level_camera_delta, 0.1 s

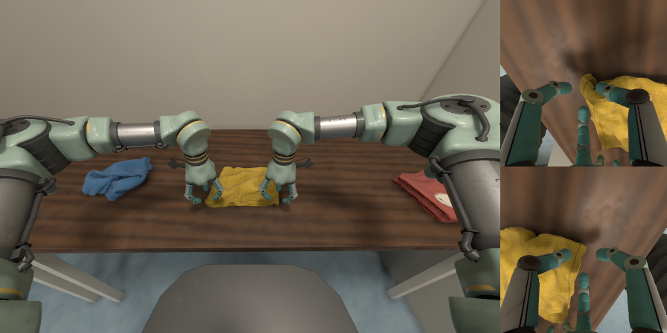R 91 433 364, 0 100 0, -26 0 -97, 44, tips 0 -30 146, 26 15 147, -26 15 146. L -146 433 364, -1 100 0, -26 -1 97, 43, tips 0 30 147, 25 -15 146, -26 -15 147. Base. Head 0 40. Camera 1293, 0 65 76, 100 0 0

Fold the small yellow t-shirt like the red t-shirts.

R500505502500500500501t500500500i500500500m500500500 L502504501500500500501t500500500i500500500m500500500
